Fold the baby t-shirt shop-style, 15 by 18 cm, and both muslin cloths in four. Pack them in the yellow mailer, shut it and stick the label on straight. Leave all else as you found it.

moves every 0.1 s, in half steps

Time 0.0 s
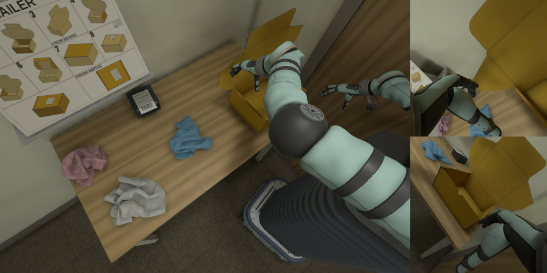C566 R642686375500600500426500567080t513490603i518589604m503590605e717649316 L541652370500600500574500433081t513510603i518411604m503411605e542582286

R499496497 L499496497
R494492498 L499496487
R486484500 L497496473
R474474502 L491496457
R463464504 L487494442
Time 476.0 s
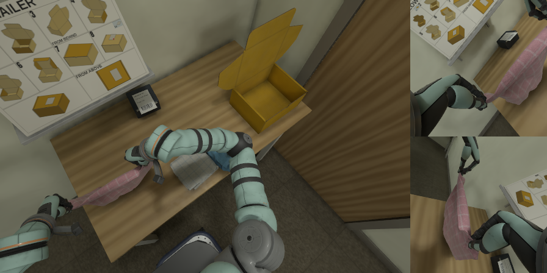C566 R456666299500600500402500519000t512528605i516540605m503541606e535666314 L409666264500600500548500412000t512464605i519456606m504464604e373622185

hold
hold
R499498497 L501498498
hold
hold
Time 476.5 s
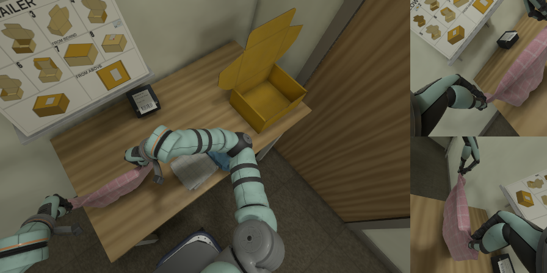C566 R456666298500600500402500520000t512528605i516540605m503541606e534666314 L409666264500600500548500412000t512464605i519456606m504464604e373622185

hold
R502496497 L502494497
R503484495e524456504 L502484497e506484499
R503466495e545402505 L504466498e508466496
R505450496502500501500e548380497 L505450496502500501500e512454494
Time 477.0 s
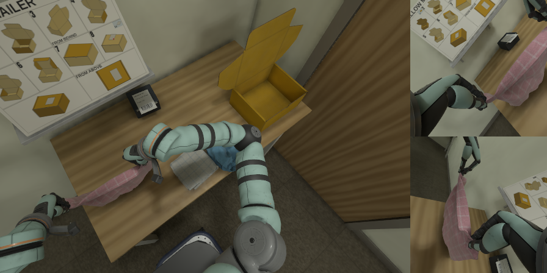C566 R456661298500600500402500520000t512528605i516540605m503541606e539655315 L409661264500600500548500412000t512464605i519456606m504464604e374618184

R505444496e537384492 L505446493e510452492
R503448499e525404488 L501448496e510456492
R499456502e518422488 L498456499e509460497
R499462502e514432488 L498464503e508462498
R499468502e511438488 L499470502e508466498
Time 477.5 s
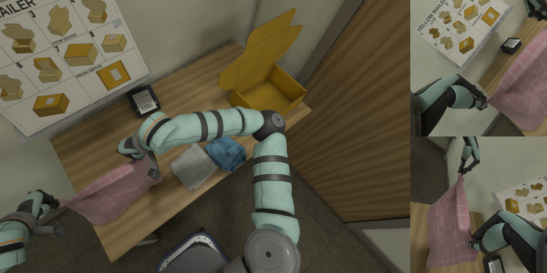C566 R456650298499600501402499520000t512528605i516540605m503541606e547629312 L410649264500600501548501412000t512464605i519456606m504464604e377605182

R500478500e510446490 L500478500500500500500e506472499
R501492498498500499500e506470495 L501492498
Re501490498 L501498498
R500498500
hold
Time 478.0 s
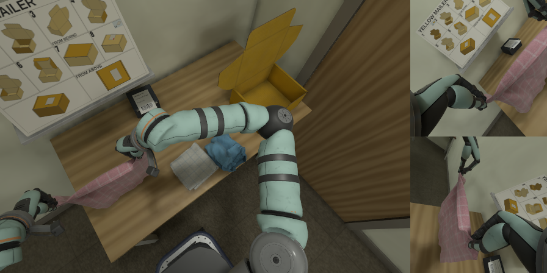C566 R456648299500600500402500520000t512528605i516540605m503541606e549621311 L409647264500600500548500412000t512464605i519456606m504464604e378601182

L501494498500500500500
L502494497
hold
hold
hold
